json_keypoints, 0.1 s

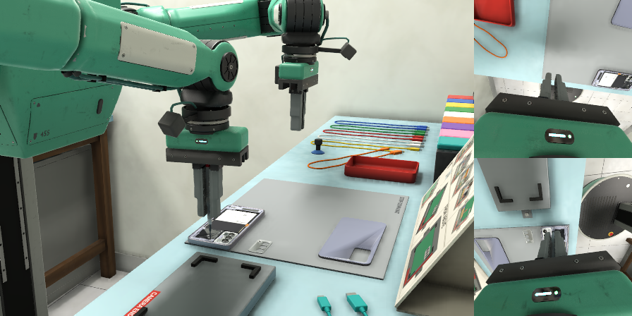R 484 -128 62, 1 0 -100, -99 -12 -1, 8. L 520 199 132, -1 0 -100, -1 -100 0, 8. Base. Camera 807 -787 337, -38 89 -26, 92 39 0
{"right": {"points": [482.2, -128.0, 182.1, 497.9, -126.3, 62.3, 469.7, -129.8, 61.9]}, "left": {"points": [521.0, 198.4, 251.6, 520.2, 184.5, 131.5, 520.5, 212.8, 131.6]}, "base": [0.0, 0.0, 0.000]}

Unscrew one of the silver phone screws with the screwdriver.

{"right": {"points": [483.9, -129.0, 177.3, 492.5, -123.3, 57.4, 476.2, -134.8, 57.3]}, "left": {"points": [521.3, 198.0, 251.5, 520.4, 183.7, 131.4, 520.7, 212.9, 131.5]}}
